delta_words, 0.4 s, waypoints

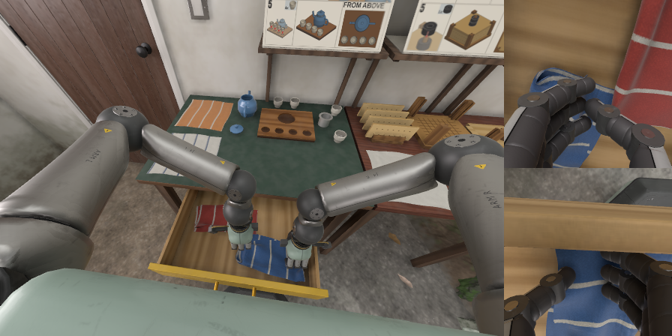R 145 698 168, 0 100 -1, 0 -1 -100, 25, tips 0 -22 145, 23 21 147, 0 21 147, -23 21 146. L -35 662 206, 0 100 0, -2 0 100, 0, tips 0 6 143, 23 -2 146, 0 -9 147, -23 -2 146. Base. Camera 1374, 0 78 62, 100 0 0

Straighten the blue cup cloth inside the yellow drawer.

R down 4 tipnear 1 ccw 3 open 3t500497501i500499500m500500500r500500500 L right 2 away 8 tipaway 0t500499500i500500500m500504498r500501500 B500500500
